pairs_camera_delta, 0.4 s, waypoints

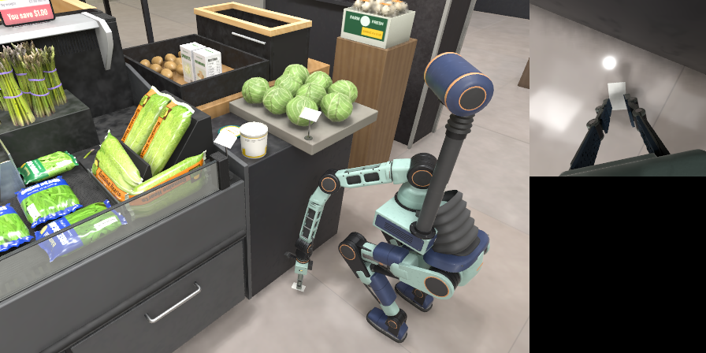R 180 544 1890, -2 80 60, 21 -58 79, 30. Camera 1584, 0 -81 -58

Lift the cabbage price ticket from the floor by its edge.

position x=+11 y=+2 z=-3 rotation rx=+3.2 ry=-32.1 rz=-21.4 grip=+1
